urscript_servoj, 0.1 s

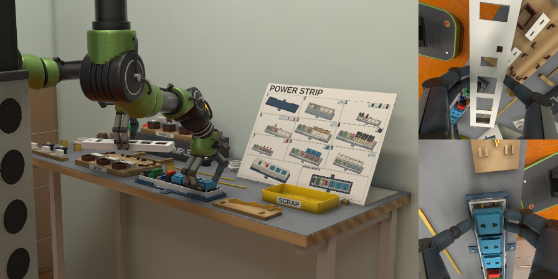R joints 0 -8 88 -19 -44 -150, 464 -243 26, 0 0 -100, -94 35 0, 47, tips 0 -33 129, 12 31 131, -12 31 131. L joints -23 11 81 -23 -59 -141, 563 51 107, 0 -1 -100, 99 16 0, 51, tips 0 33 145, 12 -36 146, -12 -36 146. Torso joints 779. Base. Camera -957 -877 444, 90 40 -18, 40 -92 0
servoj([-0.0085, -0.1382, 1.5437, -0.3345, -0.7711, -2.6135]) # right
rq_move(160) # right
set_thumb([0.000, -0.033, 0.129]) # right
set_index([0.012, 0.031, 0.131]) # right
set_middle([-0.012, 0.031, 0.131]) # right
servoj([-0.4096, 0.1843, 1.4156, -0.4100, -1.0225, -2.4597]) # left
rq_move(152) # left
set_thumb([0.000, 0.033, 0.145]) # left
set_index([0.012, -0.036, 0.146]) # left
set_middle([-0.012, -0.036, 0.146]) # left
set_torso([0.779])
set_base([0.000, 0.000, 0.0000])

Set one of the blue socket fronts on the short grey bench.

servoj([-0.0082, -0.1386, 1.5413, -0.3358, -0.7675, -2.6113]) # right
set_index([0.012, 0.032, 0.130]) # right
set_middle([-0.012, 0.032, 0.130]) # right
servoj([-0.4088, 0.1894, 1.4110, -0.4156, -1.0311, -2.4573]) # left
rq_move(181) # left
set_thumb([0.000, -0.001, 0.131]) # left
set_index([0.012, -0.006, 0.138]) # left
set_middle([-0.012, -0.006, 0.138]) # left
set_base([0.000, 0.000, -0.0001])
